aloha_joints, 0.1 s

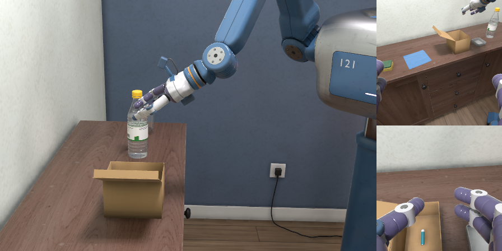R joints 147 -6 114 80 37 51, 621 -343 1039, 55 -61 -57, -73 -68 2, 36, tips 0 -27 146, 12 26 147, -12 26 147. L joints 166 64 108 14 -45 -18, 543 253 1120, 39 -85 -34, -92 -38 -10, 126, tips 0 75 145, 12 -74 147, -12 -74 147. Torso joints 718. Camera 1271 471 1379, -67 -66 -34, -71 70 3
[2.905, 1.113, 1.884, 0.242, -0.778, -0.306, 1.00, 0.000, 0.075, 0.145, 0.012, -0.074, 0.147, -0.012, -0.074, 0.147, 2.558, -0.112, 1.983, 1.395, 0.642, 0.890, 0.28, 0.000, -0.027, 0.146, 0.012, 0.026, 0.147, -0.012, 0.026, 0.147, 0.718]

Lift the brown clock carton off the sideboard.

[2.901, 1.113, 1.885, 0.244, -0.775, -0.310, 1.00, 0.000, 0.075, 0.145, 0.012, -0.074, 0.147, -0.012, -0.074, 0.147, 2.555, -0.113, 1.986, 1.388, 0.643, 0.900, 0.28, 0.000, -0.027, 0.146, 0.012, 0.026, 0.147, -0.012, 0.026, 0.147, 0.718]
